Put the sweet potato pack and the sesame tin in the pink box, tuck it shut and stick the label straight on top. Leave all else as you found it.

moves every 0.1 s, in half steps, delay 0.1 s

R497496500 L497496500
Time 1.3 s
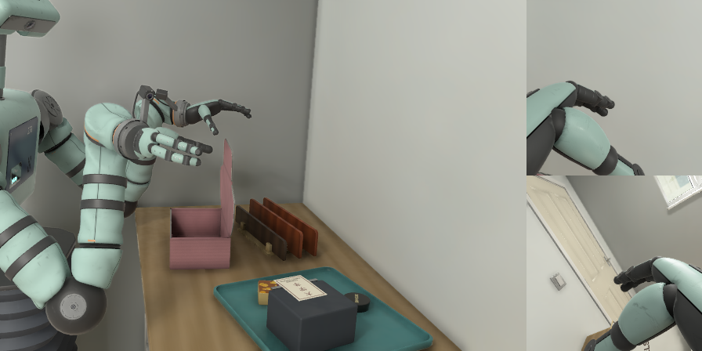C514 R482541446598516492494488401081t513490603i518589604m503590605e434604442 L486547558572532439431540439081t513510603i518411604m503411605e412609591

R497492500e497498507 L497490500e499498488
R496478501e491490519 L494476499e496488471
R493462500e483476524 L493460500e489474461
R493450500500500497500e480464524 L494450499500500497500e488460459
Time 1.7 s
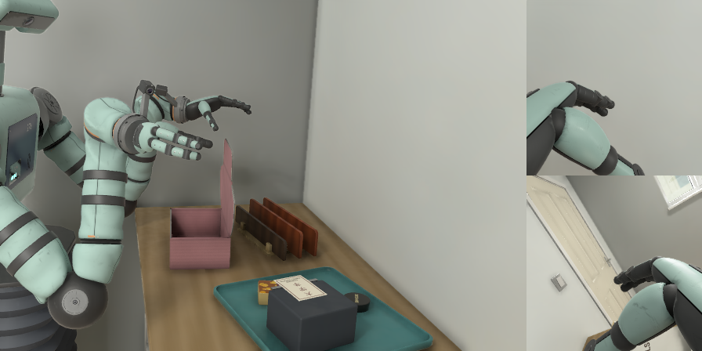C514 R482538446598516492494488401081t513490603i518589604m503590605e434603445 L486543558572532439431540440081t513510603i518411604m503411605e412608588

R494442499e489454515 L494444499e495454462
R497450500e491454501 L497452500e494456470
R501458502e488458494 L501458502e493458476
R501460502e488458494 L501460502e492458479
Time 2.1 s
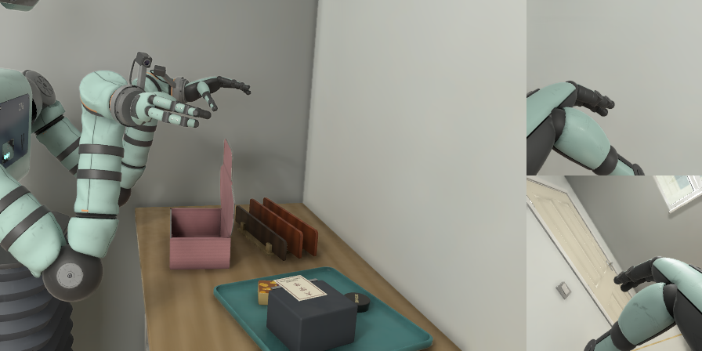C514 R481526446598515492493489401081t513490603i518589604m503590605e431594449 L485532558573531438431541440081t513510603i518411604m503411605e411598580

R500462500e488460494 L500462500e491460480
R497462500e488460494 L498462501e491460480
R497464500e488462494 L498464501e489460478
R498472501500500503500e483466490 L497472500500500503500e484466477
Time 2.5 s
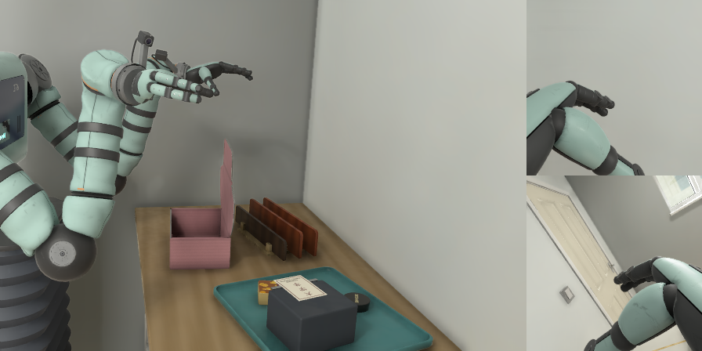C514 R481518446598515492493489401081t513490603i518589604m503590605e429584447 L486524558573531439432541440081t513510603i518411604m503411605e409589575

R500486500e485480489 L499488498e484478477
R500498500 L500498500e492494486
hold
hold
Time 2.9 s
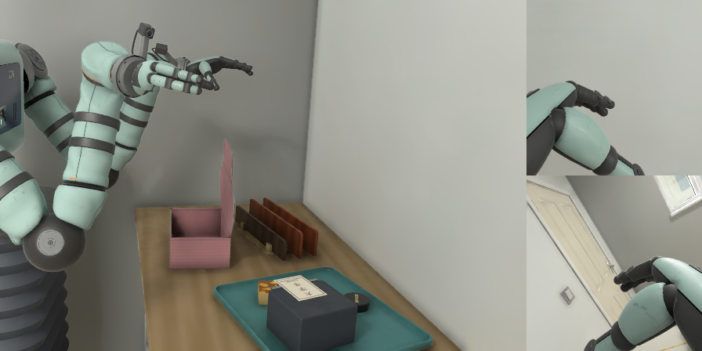C514 R482516446598516492493488401081t513490603i518589604m503590605e426580446 L486522558572532438431540440081t513510603i518411604m503411605e406584571

hold
hold
B500497507
B501492520
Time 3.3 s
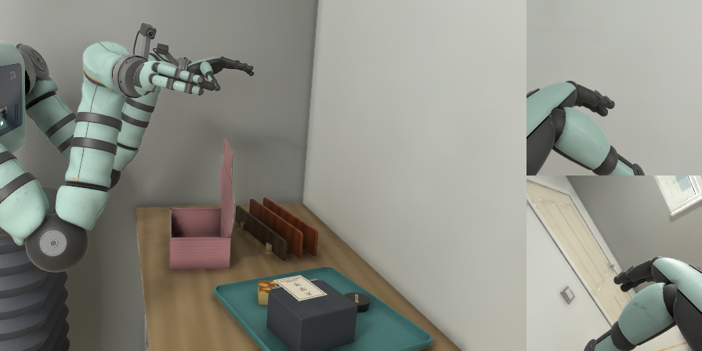C514 R482516447598517492494488401081t513490603i518589604m503590605e427580446 L486522559573532439431540439081t513510603i518411604m503411605e406584570

B503485535
B504479549
B505475559
B505473565
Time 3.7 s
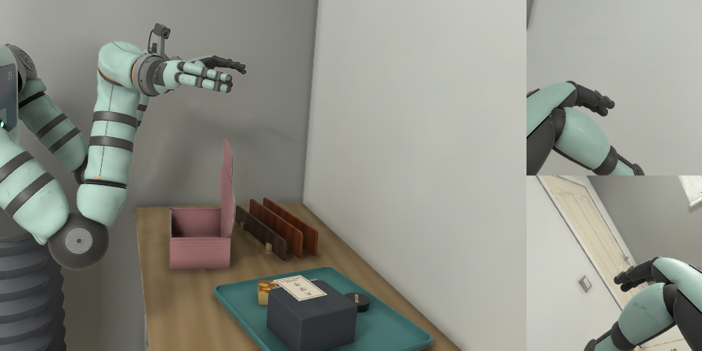C514 R491516455599517504506488401081t513490603i518589604m503590605e435580447 L482522567579532448439540431081t513510603i518411604m503411605e402584569

B505472567
B505473564
B505477556
B504482545
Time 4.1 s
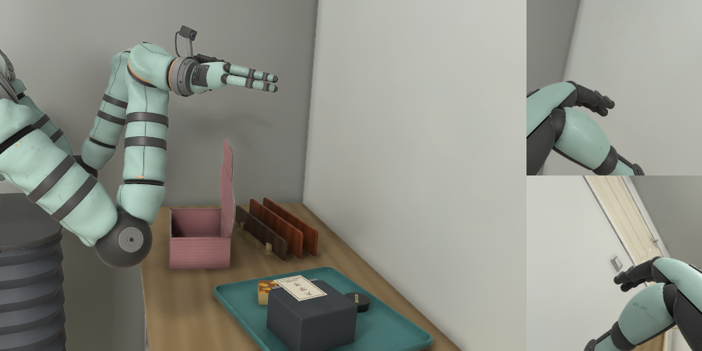C514 R505516470596517524526488404081t513490603i518589604m503590605e451580452 L473522578588532465454540421081t513510603i518411604m503411605e394584565

B502487531
R493494505 B501493515
hold
hold
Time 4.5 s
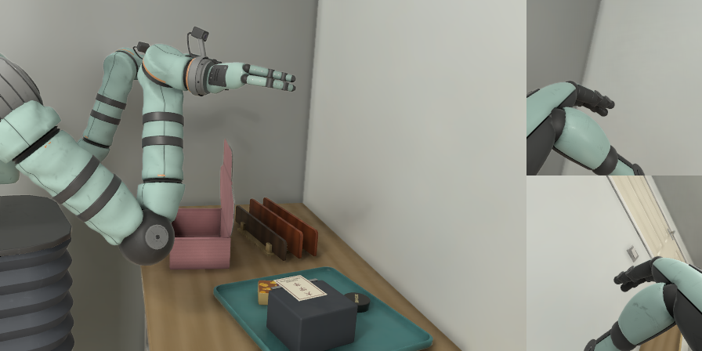C514 R509516478594517531533488406081t513490603i518589604m503590605e458580456 L469522583591532472460540417081t513510603i518411604m503411605e390584563

hold
hold
hold
hold
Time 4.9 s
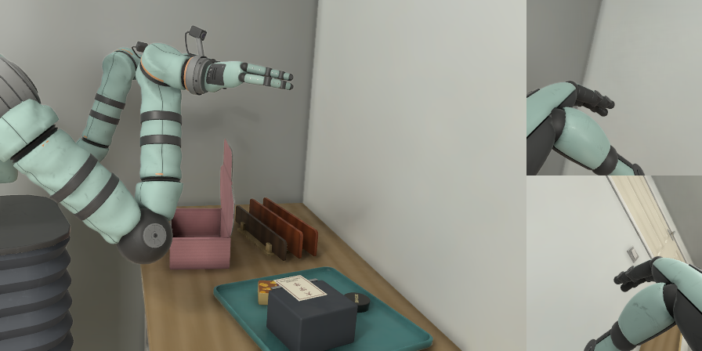C514 R509516478594517531533488406081t513490603i518589604m503590605e458580456 L469522583591532472460540417081t513510603i518411604m503411605e391584563

hold
hold
hold
R500498503498498501500
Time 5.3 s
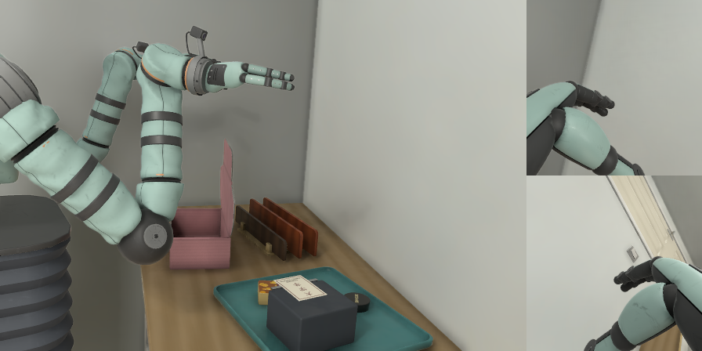C514 R509516478594517531533488406081t513490603i518589604m503590605e458580456 L469522583591532472460540417081t513510603i518411604m503411605e391584563

R505504511489494505500
R513514525475486510500
R522528538461478518500
R529542551446468524500e503500480
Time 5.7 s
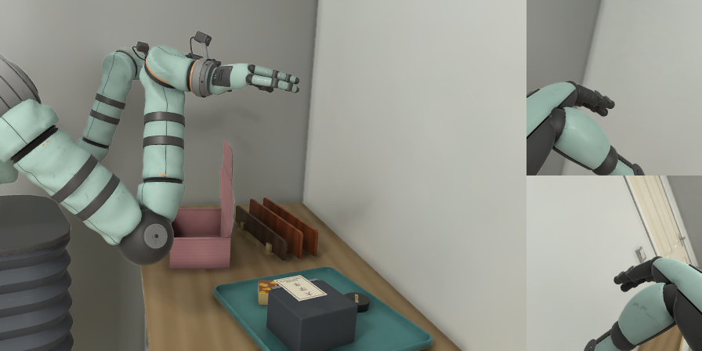C514 R512521484588530536544475414081t513490603i518589604m503590605e459579454 L469522583591532472460540417081t513510603i518411604m503411605e391584563

R530556560434458527500e504500478
R526572565423450530500e506498471
R522588563417442532500e507498465
R516600557414432531500e507496461
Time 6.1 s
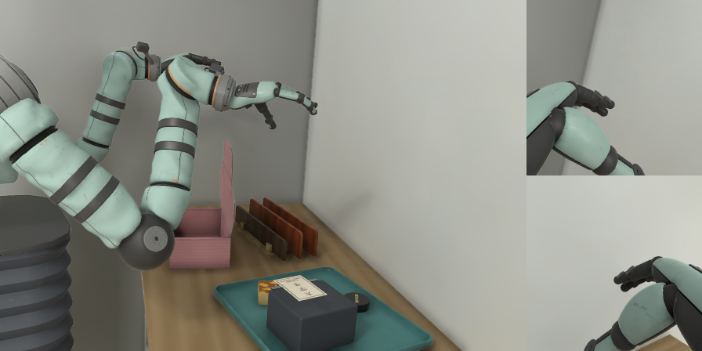C514 R518535496568564536572452450081t513490603i518589604m503590605e460579450 L469522583591532472460540417081t513510603i518411604m503411605e391584563

R508610549413424530500e507494458
R498612536416418527500e508492455
R490610524424412524500e508490455
R484604512436410521500e506490457
